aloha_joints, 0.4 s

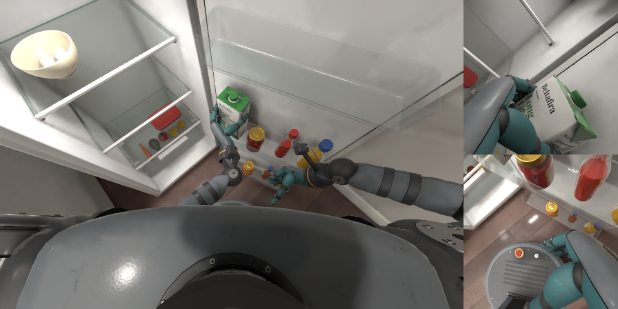R joints 30 74 -81 126 60 -39 81, 209 -129 72, -50 62 -60, 72 -8 -69, 96, tips 15 -12 123, 21 106 124, 4 106 125, -13 107 122, -28 104 102. L joints -2 5 -49 89 88 59 7, 453 10 161, 89 -45 0, -45 -89 0, 84, tips 14 5 124, 21 -94 126, 4 -94 126, -13 -94 122, -28 -92 108. Torso joints 556. Camera 109 0 640, 36 1 -93, 3 -100 0
[-0.031, 0.085, -0.850, 1.548, 1.539, 1.034, 0.126, 0.88, 0.014, 0.005, 0.124, 0.021, -0.094, 0.126, 0.004, -0.094, 0.126, -0.013, -0.094, 0.122, -0.028, -0.092, 0.108, 0.516, 1.293, -1.407, 2.205, 1.056, -0.686, 1.411, 1.00, 0.015, -0.012, 0.123, 0.021, 0.106, 0.124, 0.004, 0.106, 0.125, -0.013, 0.107, 0.122, -0.028, 0.104, 0.102, 0.556]

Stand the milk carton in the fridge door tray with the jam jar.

[0.024, 0.054, -0.891, 1.273, 1.449, 1.083, 0.370, 0.73, 0.015, -0.023, 0.126, 0.021, -0.078, 0.127, 0.004, -0.083, 0.126, -0.012, -0.089, 0.122, -0.029, -0.090, 0.109, 0.515, 1.293, -1.407, 2.204, 1.055, -0.685, 1.411, 1.00, 0.015, -0.012, 0.123, 0.021, 0.106, 0.124, 0.004, 0.106, 0.125, -0.013, 0.107, 0.122, -0.028, 0.104, 0.102, 0.556]
